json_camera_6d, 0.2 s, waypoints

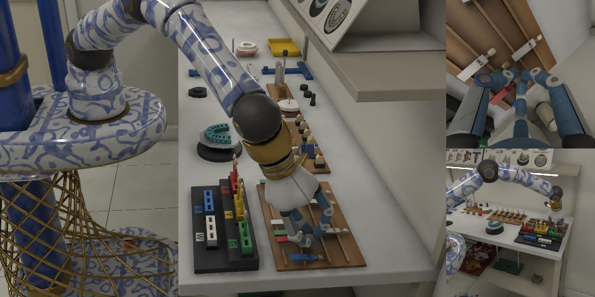R 157 149 839, 42 78 46, 44 27 -86, 7, tips 0 -12 147, 8 5 145, -12 8 146. Base. Camera 596, 0 -86 -52
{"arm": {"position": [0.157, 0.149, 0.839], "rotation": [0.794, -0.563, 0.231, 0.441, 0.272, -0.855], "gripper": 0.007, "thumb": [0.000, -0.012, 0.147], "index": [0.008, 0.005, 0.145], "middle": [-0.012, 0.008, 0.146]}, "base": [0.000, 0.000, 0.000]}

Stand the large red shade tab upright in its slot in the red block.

{"arm": {"position": [0.145, 0.128, 0.838], "rotation": [0.715, -0.660, 0.230, 0.490, 0.239, -0.838], "gripper": 0.000, "thumb": [0.000, -0.009, 0.146], "index": [0.008, 0.005, 0.145], "middle": [-0.010, 0.004, 0.145]}, "base": [0.000, 0.000, 0.000]}
